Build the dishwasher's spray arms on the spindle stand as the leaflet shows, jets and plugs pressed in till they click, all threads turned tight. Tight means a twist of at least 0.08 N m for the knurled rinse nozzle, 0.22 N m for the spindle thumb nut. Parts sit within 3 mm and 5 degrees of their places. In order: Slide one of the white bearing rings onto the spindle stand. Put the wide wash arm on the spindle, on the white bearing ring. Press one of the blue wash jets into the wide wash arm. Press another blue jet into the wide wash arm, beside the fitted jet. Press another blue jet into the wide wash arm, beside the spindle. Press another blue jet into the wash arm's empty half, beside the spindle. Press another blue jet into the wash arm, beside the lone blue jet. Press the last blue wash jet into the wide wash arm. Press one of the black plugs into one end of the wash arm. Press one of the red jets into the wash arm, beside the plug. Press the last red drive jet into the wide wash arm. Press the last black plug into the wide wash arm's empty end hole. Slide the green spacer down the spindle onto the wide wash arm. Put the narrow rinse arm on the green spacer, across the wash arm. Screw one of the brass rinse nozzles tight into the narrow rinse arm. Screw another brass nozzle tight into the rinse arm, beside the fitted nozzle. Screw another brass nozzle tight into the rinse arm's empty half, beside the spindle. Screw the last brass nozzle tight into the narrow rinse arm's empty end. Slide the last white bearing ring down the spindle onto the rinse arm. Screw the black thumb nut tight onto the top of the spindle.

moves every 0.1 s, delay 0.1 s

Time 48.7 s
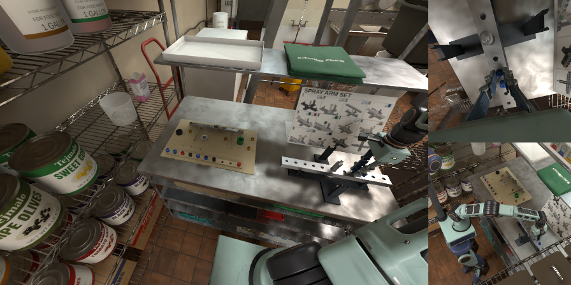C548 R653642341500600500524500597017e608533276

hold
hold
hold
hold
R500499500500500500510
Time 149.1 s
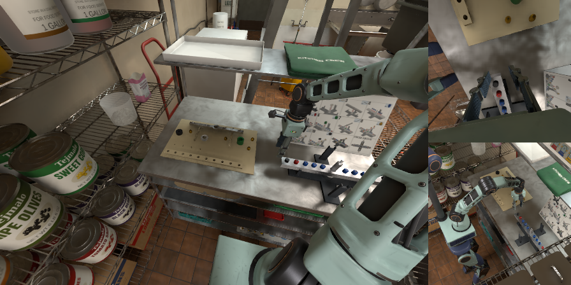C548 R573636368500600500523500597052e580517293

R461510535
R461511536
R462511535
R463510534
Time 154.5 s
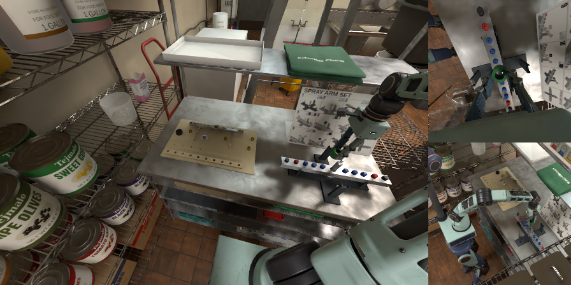C548 R626621351499600500524500597034e593518276

hold
R500500500
hold
hold
hold
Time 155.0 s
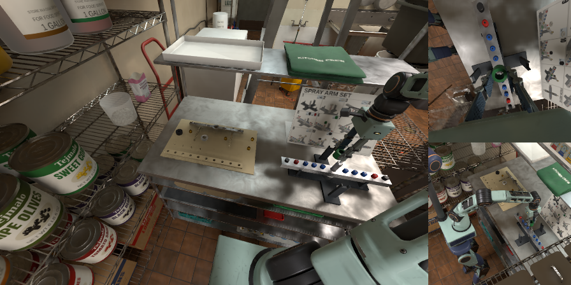C548 R628621349500600500524500597034e594518275

hold
R508501495
R516502491
R513510492
R506517496
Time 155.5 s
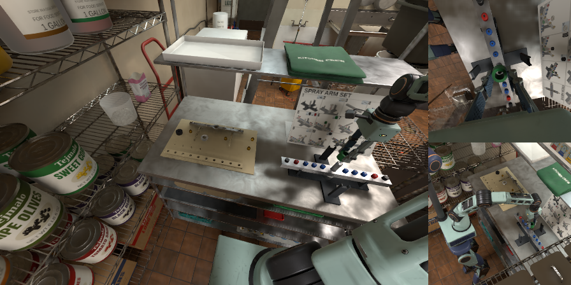C548 R631621347500600500524500597034e595519274

R502516499
R500512500
R500509500
R500507500
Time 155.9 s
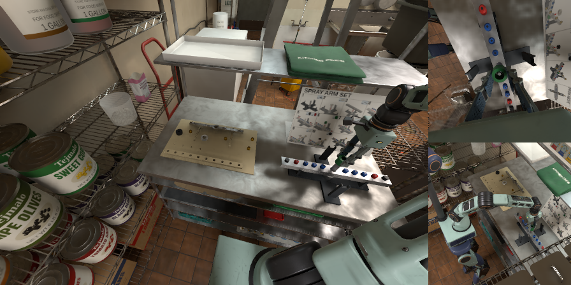C548 R633628346500600500524500597034e597521275

hold
hold
hold
R500509500
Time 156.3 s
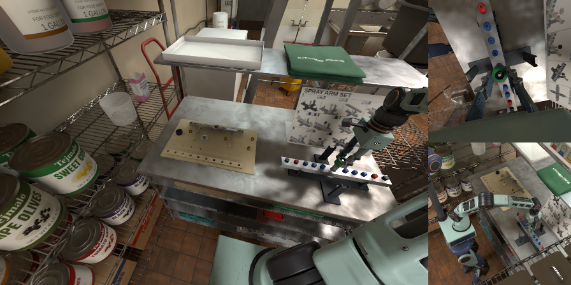C548 R633629346500600500524500597034e598522275

R500518500
R500523500
R500521500
R500516500
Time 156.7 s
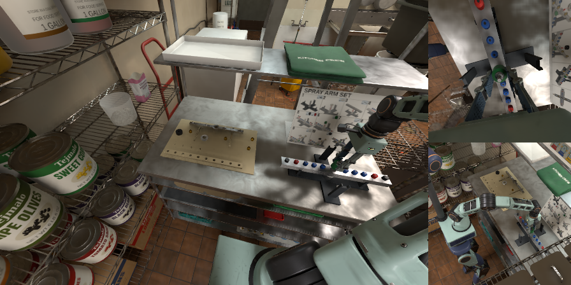C548 R633637346499600500524500597034e600524277

R500511500
hold
hold
R500503500500500500513
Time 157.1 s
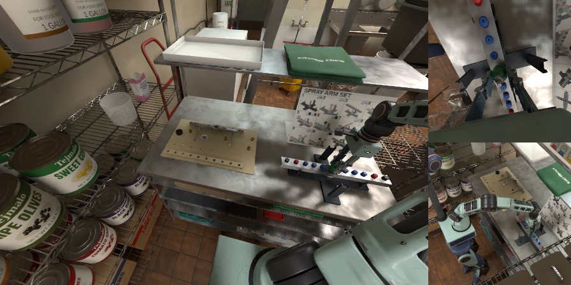C548 R633640347500600500524500597034e601526278

hold
hold
hold
hold
